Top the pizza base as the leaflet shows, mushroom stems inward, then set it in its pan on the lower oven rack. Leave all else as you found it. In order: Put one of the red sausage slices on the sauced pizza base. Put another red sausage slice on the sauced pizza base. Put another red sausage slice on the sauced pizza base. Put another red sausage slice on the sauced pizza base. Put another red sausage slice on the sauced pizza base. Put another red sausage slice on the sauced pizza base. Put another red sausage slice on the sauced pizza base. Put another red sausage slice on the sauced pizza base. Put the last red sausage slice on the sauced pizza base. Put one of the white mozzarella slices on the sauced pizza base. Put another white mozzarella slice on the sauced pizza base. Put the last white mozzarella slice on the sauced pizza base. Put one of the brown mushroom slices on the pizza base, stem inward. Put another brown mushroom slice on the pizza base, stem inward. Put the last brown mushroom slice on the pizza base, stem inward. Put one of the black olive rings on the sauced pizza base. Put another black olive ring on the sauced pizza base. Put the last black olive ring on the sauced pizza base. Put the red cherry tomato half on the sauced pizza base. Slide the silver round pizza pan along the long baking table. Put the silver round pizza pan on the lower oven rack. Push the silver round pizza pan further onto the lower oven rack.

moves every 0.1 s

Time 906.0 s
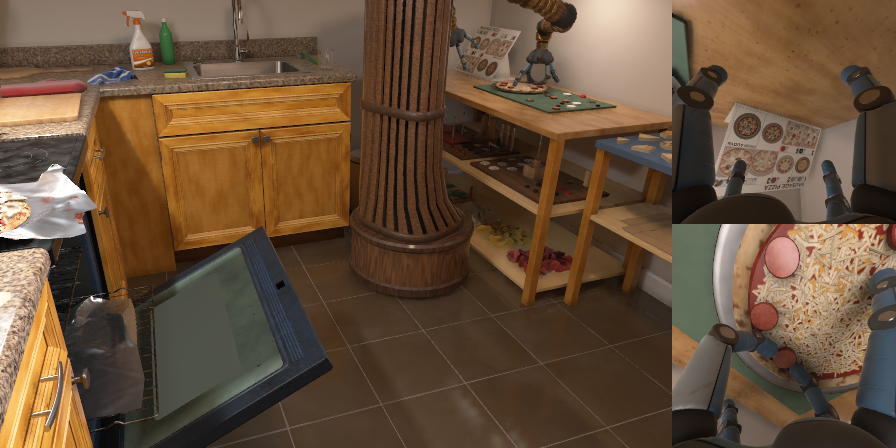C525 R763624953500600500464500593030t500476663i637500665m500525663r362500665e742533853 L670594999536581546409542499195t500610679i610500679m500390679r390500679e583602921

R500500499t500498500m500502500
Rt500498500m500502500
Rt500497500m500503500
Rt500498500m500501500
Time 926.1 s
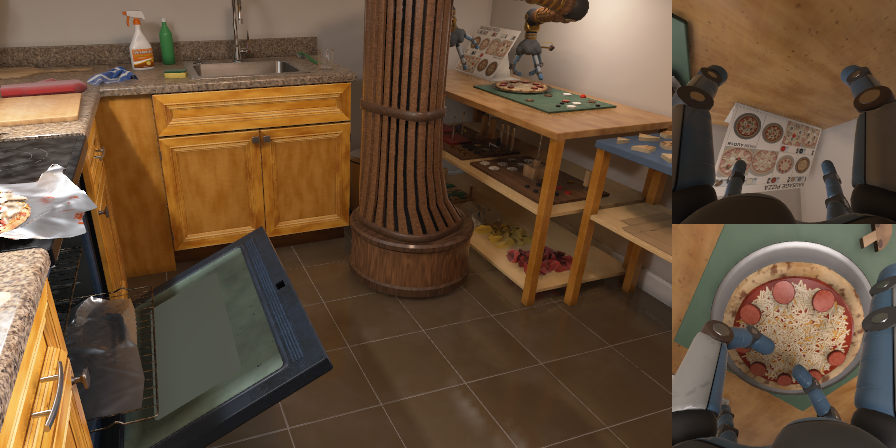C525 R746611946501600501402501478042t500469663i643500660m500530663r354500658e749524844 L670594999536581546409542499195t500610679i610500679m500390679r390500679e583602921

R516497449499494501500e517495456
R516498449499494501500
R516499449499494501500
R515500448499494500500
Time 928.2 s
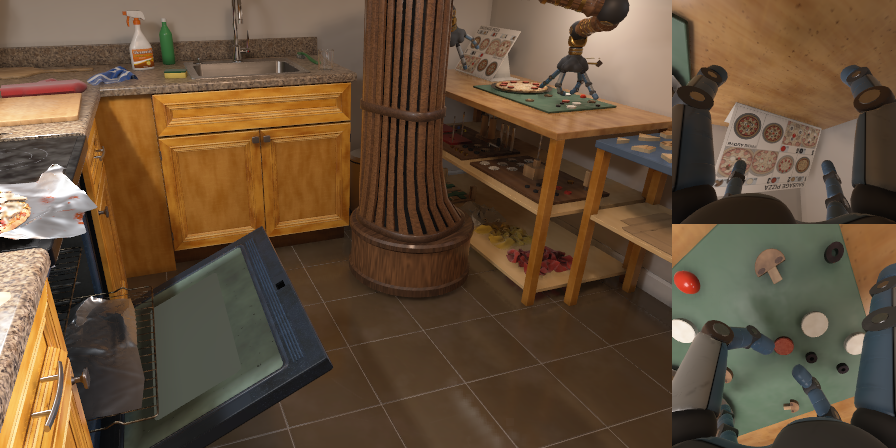C525 R770620870500600500414500448042t500469663i643500660m500530663r354500658e752522771 L670594999536581546409541499195t500610679i610500679m500390679r390500679e583602921

hold
hold
R498498502
hold
R498499501
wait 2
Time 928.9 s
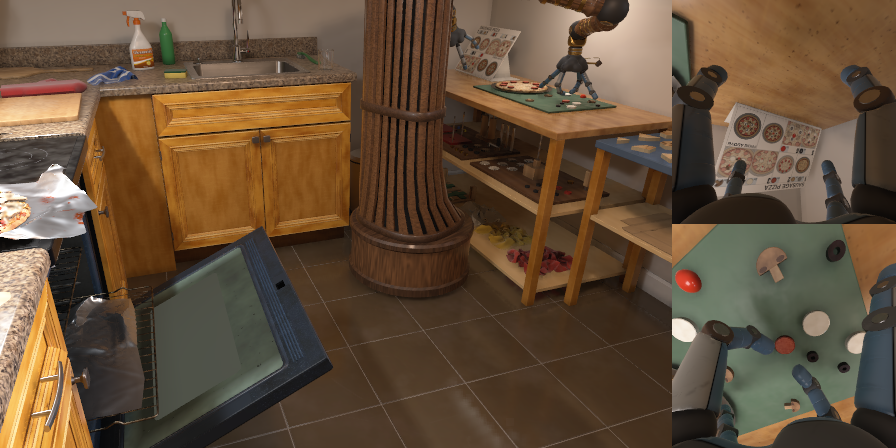C525 R770620870500600500414500448042t500469663i643500660m500530663r354500658e752522771 L670594999536581546409541499195t500610679i610500679m500390679r390500679e583602921

R499507499
R499515499
R499517500
R499513500t500503500i503500497m500497500
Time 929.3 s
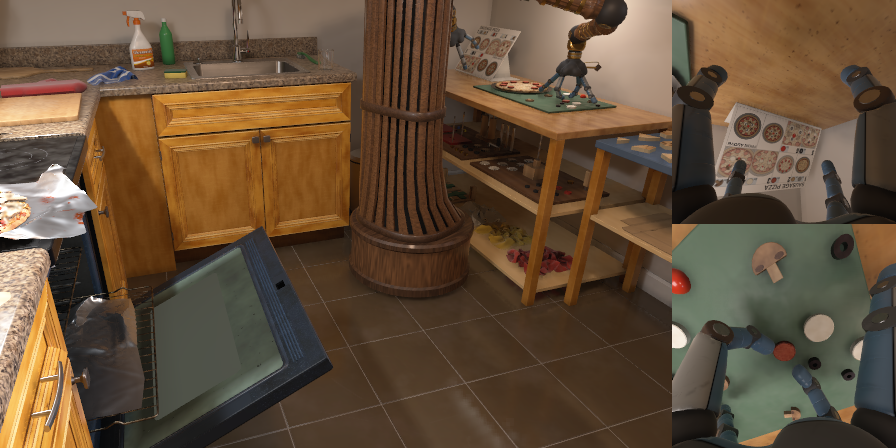C525 R770625870500600500414500448042t500469663i643500660m500530663r354500658e751525772 L670594999536581546409541499195t500610679i610500679m500390679r390500679e583602921

R499508500t500506500m500495500
R498504500m500495500
R498501500t500505500m500494500
Rt500505500m500494500
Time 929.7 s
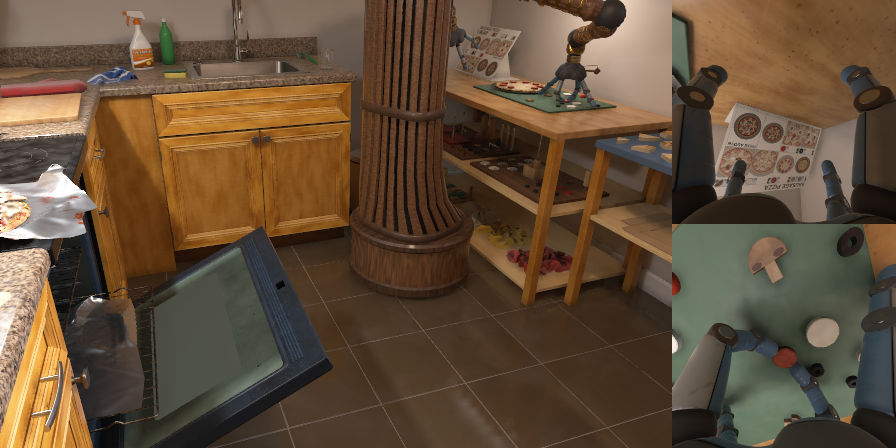C525 R770628870500600500414500448031t500475663i642500661m500525663r354500658e751527772 L670594999536581546409541499195t500610679i610500679m500390679r390500679e583602921

R499499500t500500499m500499499
Rt500500498i502500498m500498497r502500501
Ri501500499r503500503
Rt500503499i500500499m500497498r503500503
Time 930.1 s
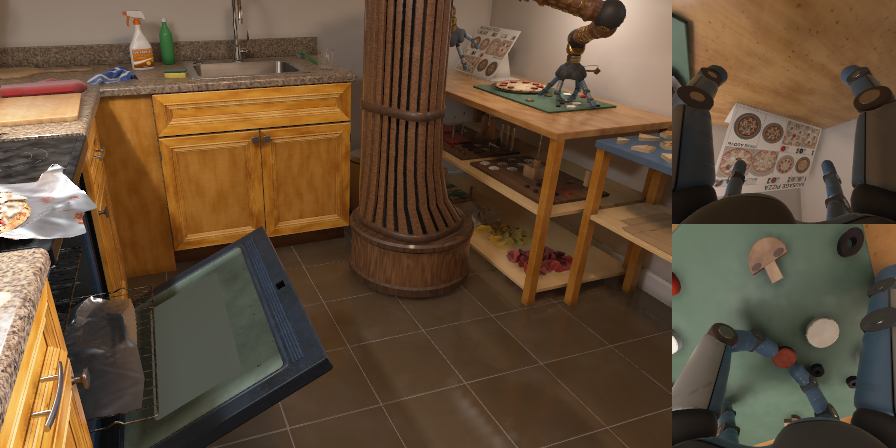C525 R770628870500600500414500448029t500475662i641500662m500524662r358500661e751527772 L670594999536581546409541499195t500610679i610500679m500390679r390500679e583602921

Ri501500499m500498500
Ri501500499
R499498500m500497499r501500500
R499492500
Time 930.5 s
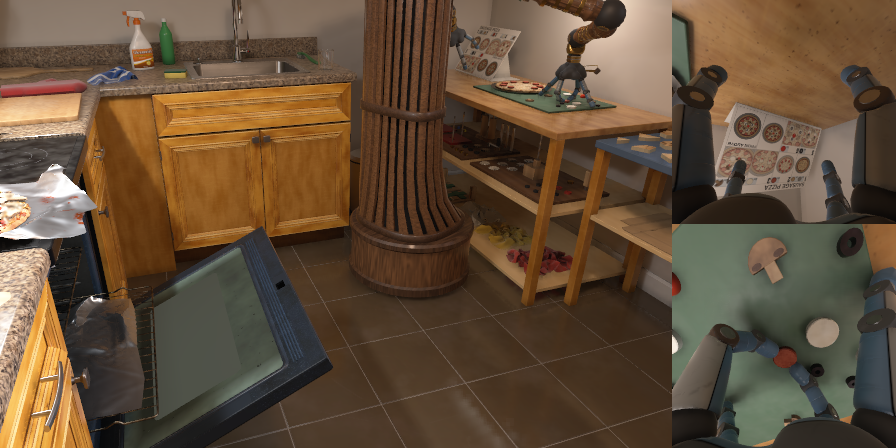C525 R770628870500600500414500448029t500476663i638500665m500525663r359500662e751527772 L670594999536581546409541499195t500610679i610500679m500390679r390500679e583602921

R498484502t500501499r502500502
R493473510500504500500r503500503
R486465521500508500500e508487516
R479468532500511500500r500500499e510489527
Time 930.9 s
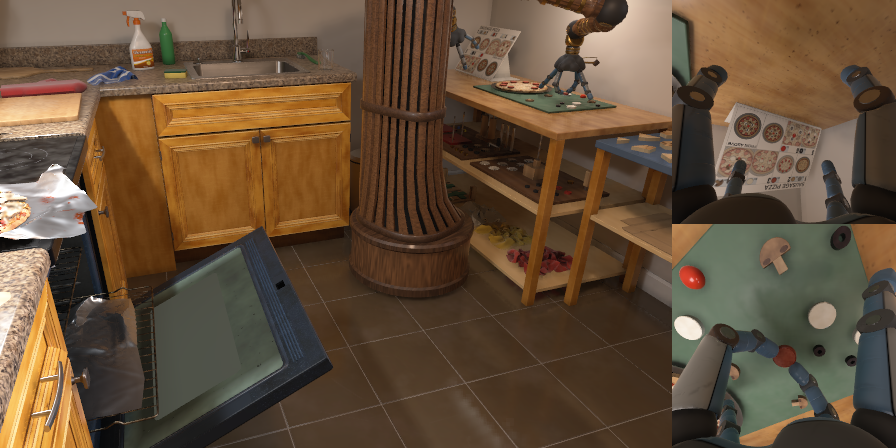C525 R767617875500600500411500454028t500476663i637500665m500523663r362500664e753522774 L670594999536581546409541499195t500610679i610500679m500390679r390500679e583602921

R474476540499513500500
R471484544499513500500
R470489546500513500500
R470495546500514500500e502509546
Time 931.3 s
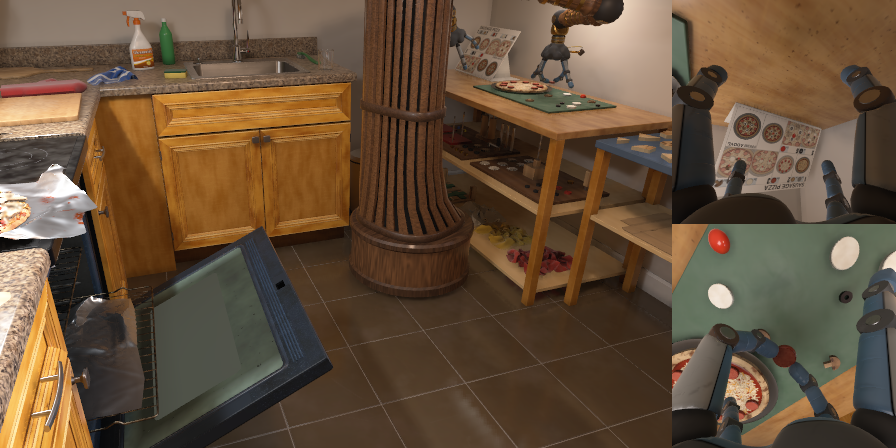C525 R756609894500600500404500473028t500476663i637500665m500523663r365500667e756523791 L670594999536581546409541499195t500610679i610500679m500390679r390500679e583603921

R470499546500514500500e500509548
R470504545500513500500e497511548
R471509544501513500500e494514547
R475515539501512500500e492515542
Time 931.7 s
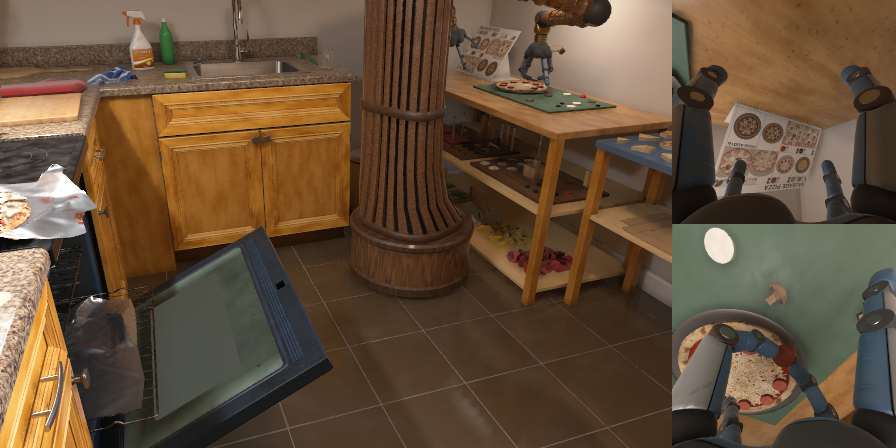C525 R743611914500600499400500494028t500476663i637500665m500523663r365500667e755527812 L670594999536581546409541499195t500610679i610500679m500390679r390500679e583602921

R479520531501511500500
R486521520501508500500
R492520509501504499500
R497515502
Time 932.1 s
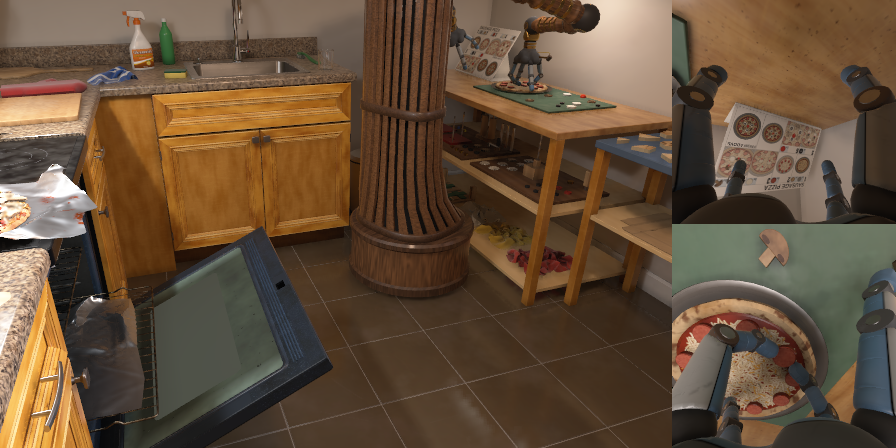C525 R737621925500600499400500507028t500476663i637500665m500523663r365500667e752534823 L670594999536581546409541499195t500610679i610500679m500390679r390500679e583603921

R499509500i503500498m500499499r495500496
R500504499t500501500i501500499m500499500r498500499
R499502499t500499500i500500499m500501500r499500500
Rt500498500i499500501m500501500
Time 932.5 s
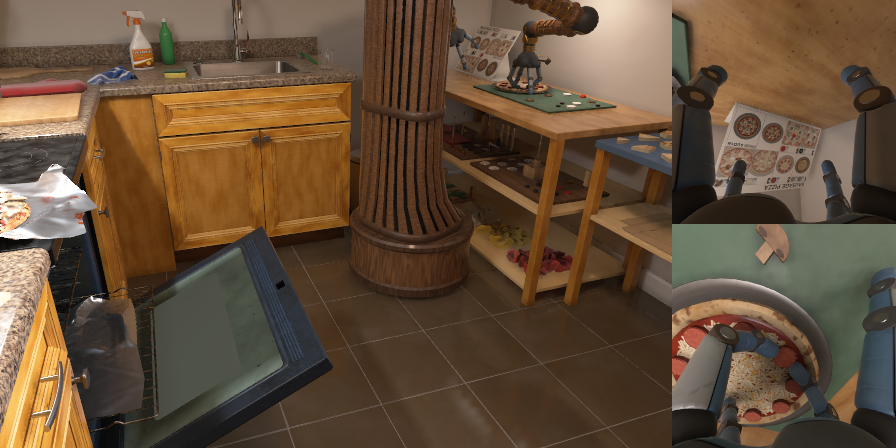C525 R737623925500600500400500506028t500476662i637500665m500524663r364500666e751535823 L670594999536581546409542499195t500610679i610500679m500390679r390500679e583603921

Rt500497500m500502499r501500501
Rt500497500m500503500
Rm500503500r501500501
Rr502500502
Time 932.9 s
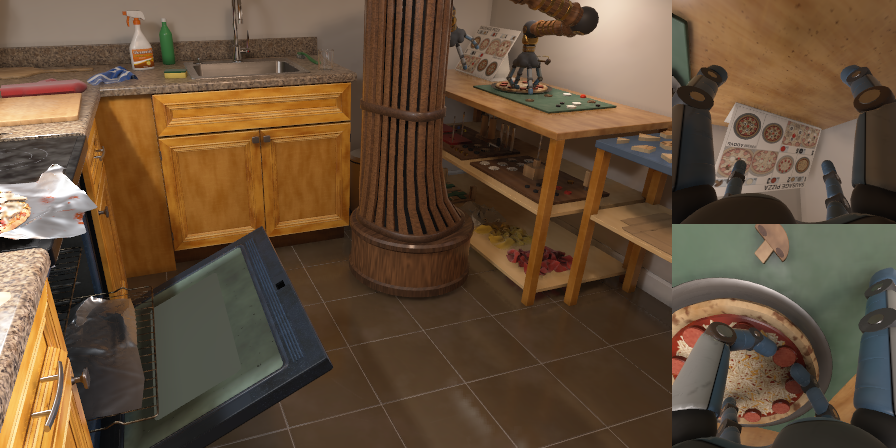C525 R737624925500600500400500506035t500473663i637500665m500527663r364500666e751535823 L670594999536581546409541499195t500610679i610500679m500390679r390500679e583603921

Rt500499500
Rr503500502
hold
R500500499r501500501
hold
Rr502500501
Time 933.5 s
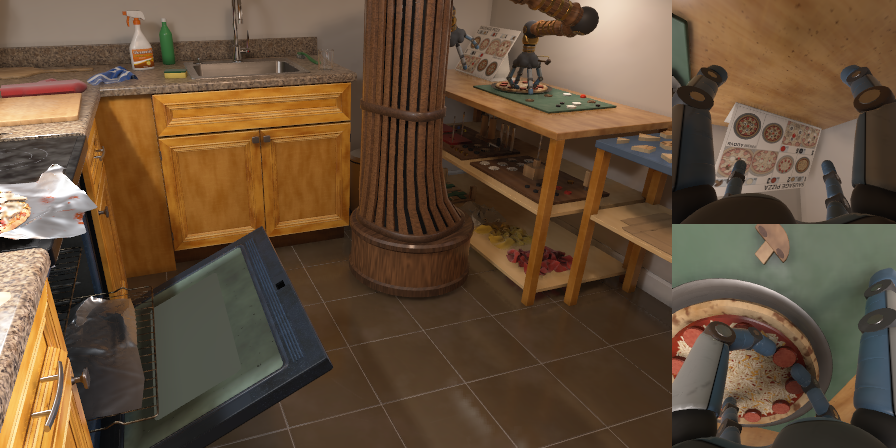C525 R737624925500600500400500506036t500472662i637500665m500528663r365500667e751535822 L670594999536581546409542499195t500610679i610500679m500390679r390500679e583603921

Rr503500502
Rr501500500
Rr497500497
R500495499
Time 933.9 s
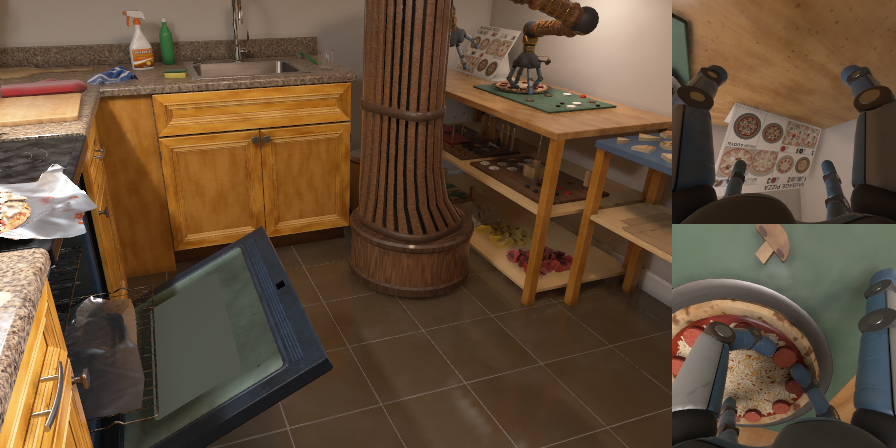C525 R737624924500600500400500506036t500472662i637500665m500528663r364500665e751535822 L670594999536581546409542499195t500610679i610500679m500390679r390500679e583603921

R500488499r502500501
R506479497500505500500t500495500i504500497m500506500r498500499
R517472493500515501500t500494500i506500495r494500496e506487492
R530474488500524501500i506500495r493500495
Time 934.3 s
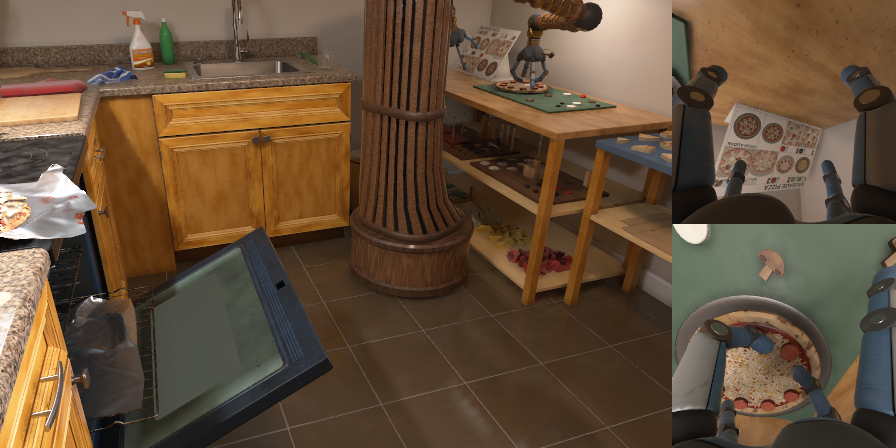C525 R743614922500600500402500522046t500467662i641500662m500532663r359500662e753532820 L670594999536581546409542499195t500610679i610500679m500390679r390500679e583603921

R540482485500529500500i505500495r494500495
R544492483499531500500i504500496
R547498482499532500500r498500498
R547502482500532500500i505500496r498500498e500503487
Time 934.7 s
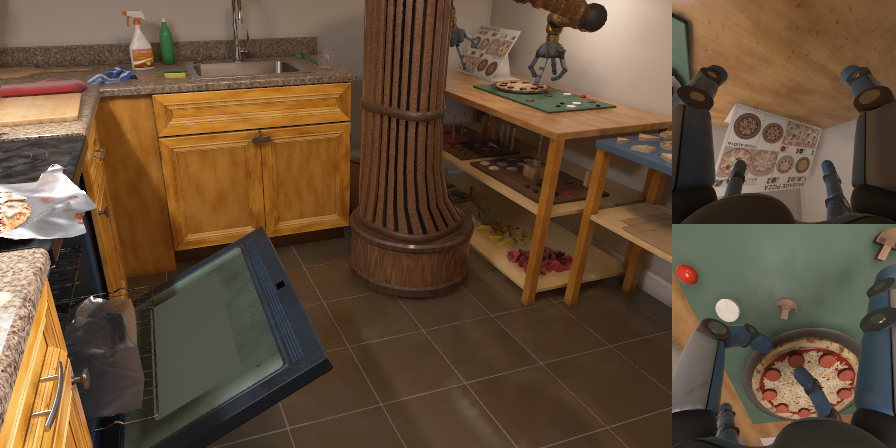C525 R763611915499600500424500565048t500466662i641500662m500533663r356500660e754532812 L670594999536581546409542499195t500610679i610500679m500390679r390500679e583602921

R547505482500531499500e500502490
R544507483500529499500r496500497e499504494
R538510486500527499500
R529512489500523499500r498500498
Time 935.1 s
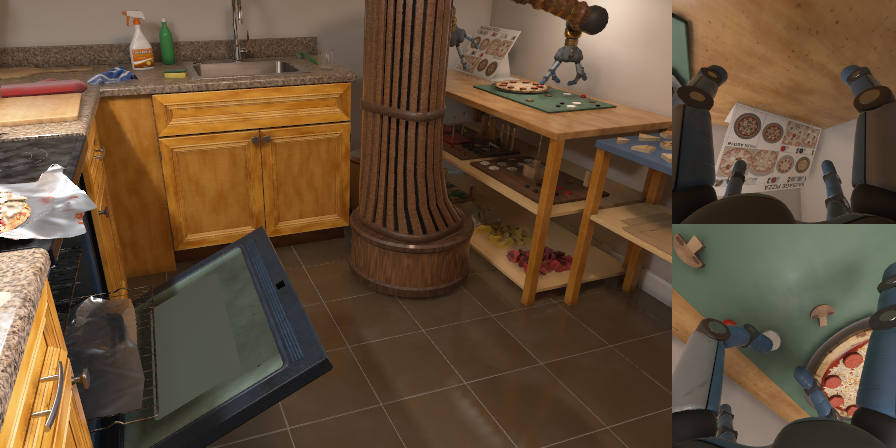C525 R782615908499600500459500591048t500466662i646500658m500533663r354500658e753534808 L670594999536581546409541499195t500610679i610500679m500390679r390500679e583602921

R520513492500517499500
R511510495500510499500
R503506498500504499500
R500502500
